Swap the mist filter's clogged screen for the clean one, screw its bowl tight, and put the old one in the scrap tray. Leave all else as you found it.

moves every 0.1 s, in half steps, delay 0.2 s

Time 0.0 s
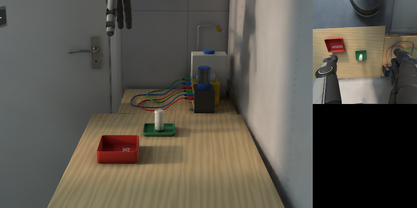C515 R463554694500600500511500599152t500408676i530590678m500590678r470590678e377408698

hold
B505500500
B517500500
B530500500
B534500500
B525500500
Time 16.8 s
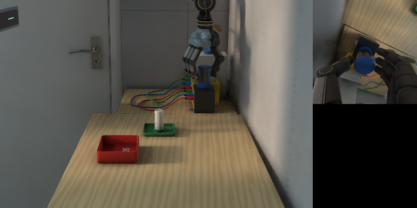C515 R544607751500600500404500473061t500457676i530540678m500541678r470540678e439491763

R499500498500512500500
hold
hold
hold
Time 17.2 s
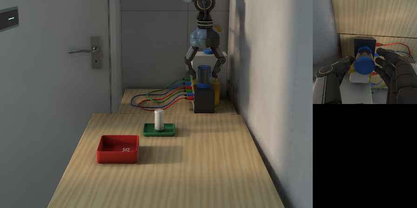C515 R545607752500600500400500501061t500457676i530540678m500541678r470540678e438494767

R501500497500498500500t500504500i500497500m500496500r500497500
R499500498500496500500t500507500i500493500m500493500r500493500
R499500498500494500500t500510500i500490500m500490500r500490500
R499500498500494500500t500512500i500489500m500489500r500489500
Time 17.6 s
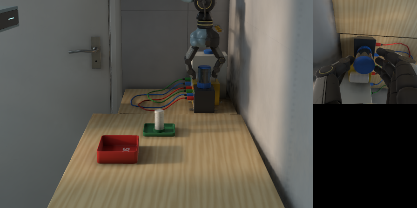C515 R545607752500600500400500501060t500458676i530540678m500540678r470540678e438494767

R500500500500494500500t500501499i500501500m500500499r500501500
R498500501500492500500t500504499i500502500m500500499r500503500
R498500501500482500500t500508497i500501499m500497498r500501499
R497500499500466500500t500511497i500497499m500495499r500497499
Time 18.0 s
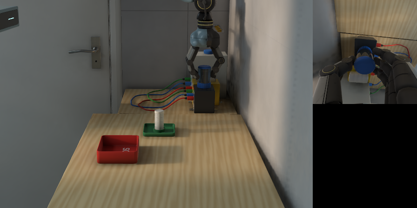C515 R545607752500600500400500497047t500463677i530530678m500533679r470530678e438494766

R497498499500442500500e508472472
R497498499500420500500t500512498i500496500m500493499r500496500e511460456
R499496498500408500500
R500498500500406500500i500497500m500491499r500497500
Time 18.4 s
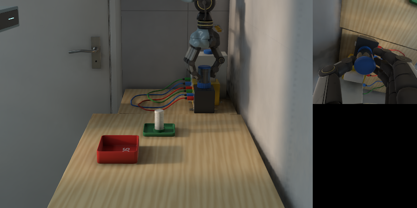C515 R545607752500600500404500473046t500465675i530531677m500533678r470531677e439492764

R498498501499406498500t500511497i500497499m500490498r500497499
R497498499501406497500t500511497i500497499m500487497
R499498498502406499500r500498500
R502498499502408499500
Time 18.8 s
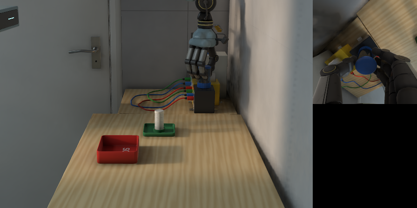C515 R545607752500600499440499420045t500467676i530527677m500535678r470527677e441487758

R502498499500408500500
R503498501502408499500
R503498501502406499500
R503498503501404497500
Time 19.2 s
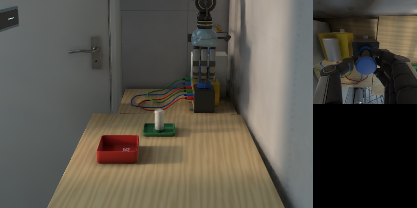C515 R544607752499600499503499400045t500468676i530526677m500536678r470525677e442484753

R505498503501402497500
R506498504502404499500
R506498504502404499500
R504498507502404499500
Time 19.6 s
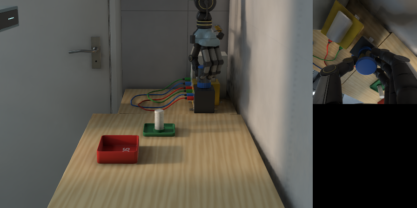C515 R544607751500600499565499424045t500468676i530526676m500536678r470525677e443481747

R505498509502402499500
R503498509502402499500
R503498509502404499500
R502498512500404500500
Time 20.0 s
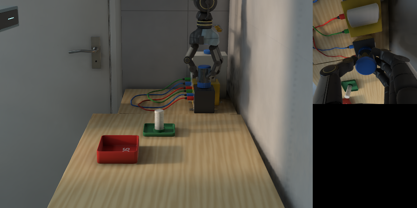C515 R544607751500600499599500483045t500467676i530525676m500536678r470525677e444480741

R500500513500402500500
R500500513500402500500
R497500511503404501500
R496500512503404501500e504502480
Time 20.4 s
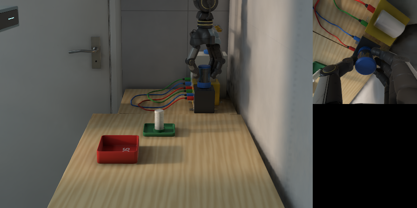C515 R545607750500600499587500550045t500467676i530525676m500535678r470525677e446479735

R496500512501404502500e503504478
R494500513500402500500e505504477
R493500511500402500500
R492500509501404502500
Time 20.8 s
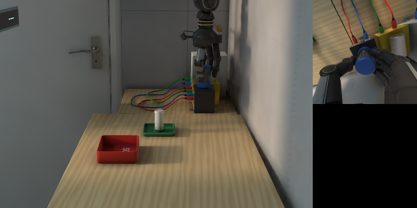C515 R545607751500600500535500594045t500466676i530525676m500534678r470525677e447480729

R492500509501404502500
R492500507501404502500
R491500505500404500500
R491502505500404500500
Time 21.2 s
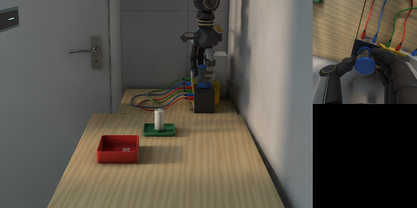C515 R546607752500600500467500595045t500465676i530525676m500533678r470525677e448481724

R491502505501402502500
R493502504501402502500
R494502502500406500500t500514497m500490498
R494502502500408500500
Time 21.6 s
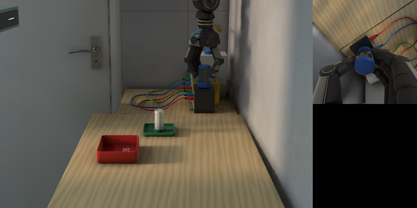C515 R545607752500600500414500552045t500465676i530525676m500533678r470525677e449483718

R494502502500418500500e506516466
R496502501501440502500
R496502499501464502500
R496502501500484500500
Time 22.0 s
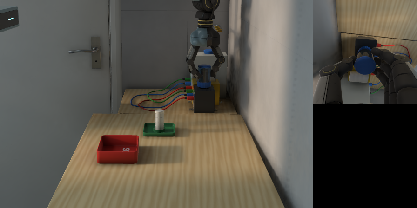C515 R545606752500600500401500489045t500466676i530525676m500534678r470525677e449485712

hold
R496502499
hold
Rt500506499m500494499
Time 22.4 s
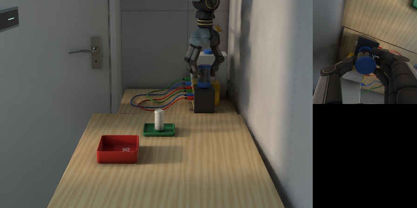C515 R545606752500600500404500473045t500466676i530525676m500534678r470525677e450486710

R496502499500506500500t500501500m500499500
R496502499500508500500t500499500i500501500m500501500r500501500
R496502499500508500500
R497502499501506502500t500500499i500502500m500501500r500502500
R497502499501506502500t500500499i500502500m500502500r500502500
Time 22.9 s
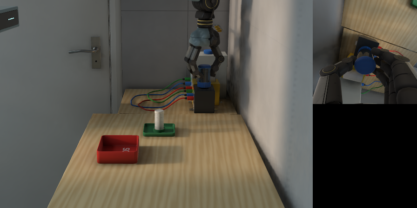C515 R545606752500600500403501475047t500464676i530525676m500535678r470525677e450486710

R500502500500514500500t500496500i500506500m500505500r500506500
R500500500500526500500t500492500i500512501m500508500r500512501
R498500501500546500500t500492500i500511501m500506500r500512501
R500500500500570500500t500496500i500508501m500502500
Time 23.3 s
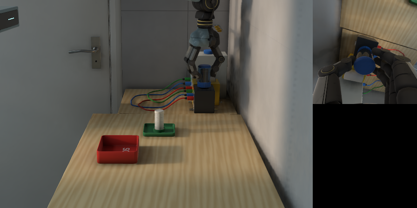C515 R545607752500600500402500481052t500462676i530528676m500537678r470528677e450486710

R500500500500586500500t500499500i500504501m500499500
R500498500500592500500t500501500
R500498500501592502500
R499498498501594502500i500501500
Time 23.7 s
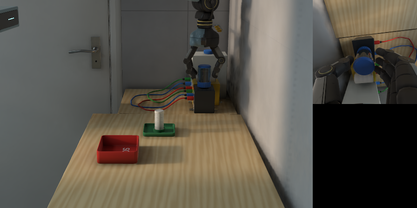C515 R544607752500600500403500526063t500456676i530539678m500542678r470539678e449484714

R499500498498596501500
R500498500498596501500
R501498502500596500500
R500500500500596500500
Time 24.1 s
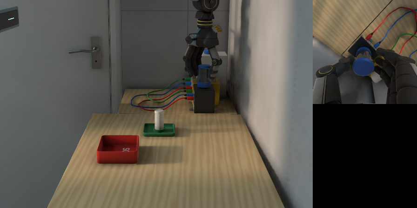C515 R544607752500600500441500581061t500457676i530540678m500541678r470540678e448482719

R499500498500596500500
R500498500500596500500
R500498500500596500500
R500500500501596502500
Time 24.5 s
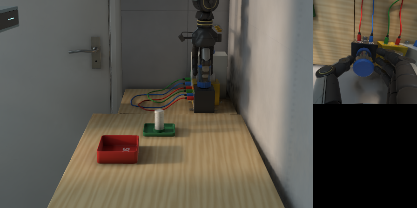C515 R544607752500600500506500600061t500457676i530541678m500541678r470540678e447481725

R499500498501596502500
R500500500500596500500
R500498500500596500500
R498498501500596500500
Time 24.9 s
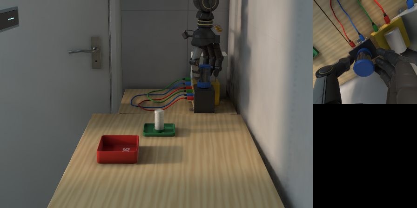C515 R545607752499600500568500573061t500457676i530541678m500541678r470540678e446480731

R499500498500596500500
R500500500500596500500
R500500500500596500500
R498500501500594500500
